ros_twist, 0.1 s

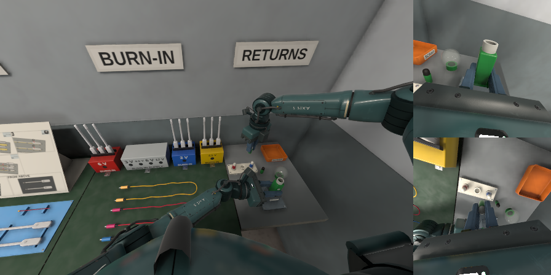R 505 -266 144, 0 1 -100, 44 -90 0, 13. L 347 -318 76, -5 -99 -15, -100 5 0, 27. Base. Camera 112 -13 593, 73 -12 -67, -16 -99 0

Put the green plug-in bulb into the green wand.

right_twist: {linear: {x: -0.167, y: -0.045, z: 0.110}, angular: {x: 0.00, y: 0.00, z: 0.00}}
right_gripper: {position: 0.008}
left_twist: {linear: {x: 0.000, y: 0.000, z: 0.000}, angular: {x: 0.00, y: 0.00, z: 0.00}}
left_gripper: {position: 0.021}
cmd_vel: {linear: {x: 0.000, y: 0.000}, angular: {z: 0.00}}
